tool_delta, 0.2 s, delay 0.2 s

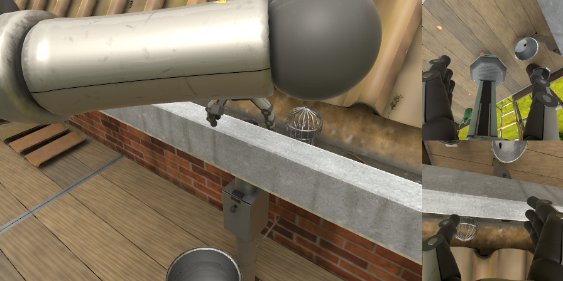R 49 383 640, 13 95 29, -91 -1 42, 110, tips 0 -65 145, 23 62 147, 0 63 147, -23 62 147. L -511 267 810, 0 100 0, 100 0 9, 126, tips 0 76 145, 23 -74 147, 0 -74 147, -23 -74 147. Camera 1352, -3 57 82, 100 6 0

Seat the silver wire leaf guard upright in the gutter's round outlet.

R426433512501495501501t500500500i500500500m500500500r500500500 L500500499500500500500
